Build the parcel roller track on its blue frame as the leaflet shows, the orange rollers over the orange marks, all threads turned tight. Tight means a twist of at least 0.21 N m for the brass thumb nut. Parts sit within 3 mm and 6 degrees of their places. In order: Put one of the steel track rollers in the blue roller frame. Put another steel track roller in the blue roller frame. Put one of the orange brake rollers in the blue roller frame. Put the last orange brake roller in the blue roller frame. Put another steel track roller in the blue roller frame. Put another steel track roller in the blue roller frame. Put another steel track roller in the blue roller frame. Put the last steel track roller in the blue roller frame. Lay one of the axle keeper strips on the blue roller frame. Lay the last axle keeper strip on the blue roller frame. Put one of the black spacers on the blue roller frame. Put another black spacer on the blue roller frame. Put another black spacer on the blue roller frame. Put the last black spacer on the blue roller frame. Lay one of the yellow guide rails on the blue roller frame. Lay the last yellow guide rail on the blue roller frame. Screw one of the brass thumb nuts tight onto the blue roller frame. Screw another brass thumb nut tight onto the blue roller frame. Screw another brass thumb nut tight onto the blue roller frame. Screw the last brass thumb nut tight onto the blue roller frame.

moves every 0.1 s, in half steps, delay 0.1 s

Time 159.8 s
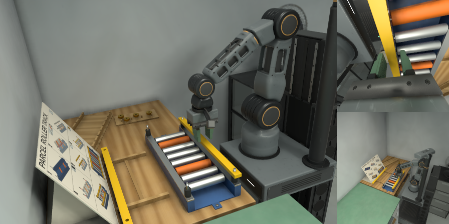C525 R517627471500600500406500465035e586538498

R385494457
R380500457
R378502456
R378504456
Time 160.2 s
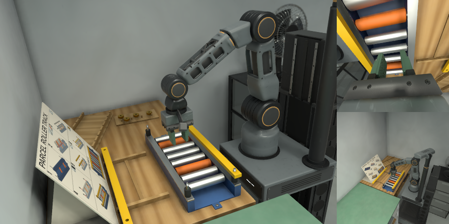C525 R493624462500600500406501465035e564538489

R377506454
R378510456
R378516456
R382528457
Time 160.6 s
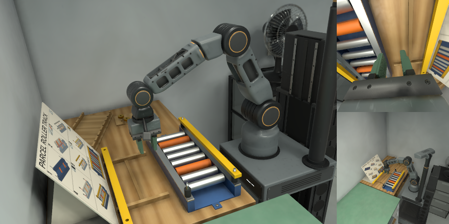C525 R467625453501600500406501465035e540547481

R388542457
R410556466
R445564480
R473552492
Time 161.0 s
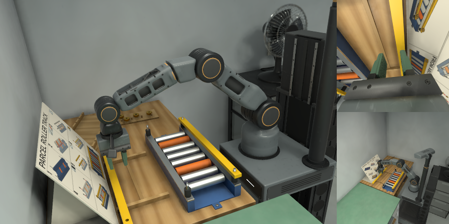C525 R444633444501600500406501465035e520564473

R490524495
hold
hold
hold
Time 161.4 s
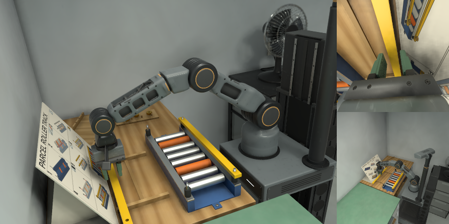C525 R440640442500600500406500465035e516569472

R500516500499500501500
R501528499
R501530499
R500522500
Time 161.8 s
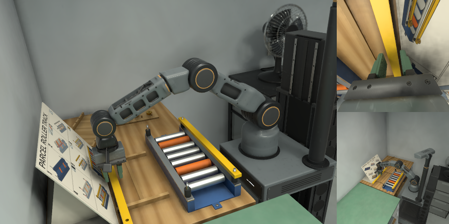C525 R440643442500600499406499465035e516569471

R501514501
hold
R500500500
hold
